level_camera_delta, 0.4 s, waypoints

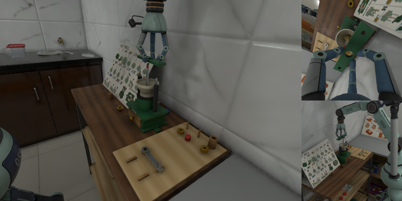R 11 120 591, -1 100 -1, 83 1 56, 32, tips 0 -30 147, 16 13 144, -18 13 144. Base. Camera 394, 2 45 89, 100 -4 0

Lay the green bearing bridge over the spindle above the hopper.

R491525490497500502485t500511496i497494498m503495498
